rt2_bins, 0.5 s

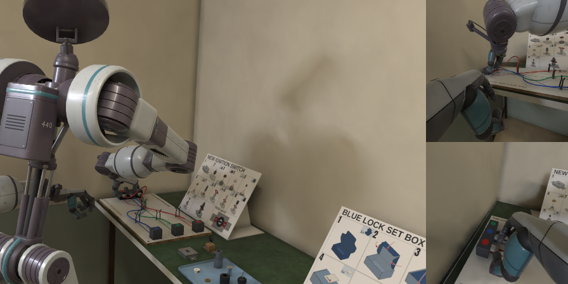R 706 231 840, 26 28 -92, 82 -57 5, 12, tips 24 35 134, 26 81 136, 9 55 93. L 467 249 810, 27 -50 -82, -96 -10 -26, 10, tips 24 -37 134, 26 -79 136, 9 -54 93. Base. Camera -975 -980 1481, 90 41 -17, 42 -91 6

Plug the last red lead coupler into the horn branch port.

0 128 128 151 128 128 128 229 128 128 128 128 128 128 128 128 128 128 128 128 128 128 128 234 128 128 128 128 128 128 128 128 128 128 128 128
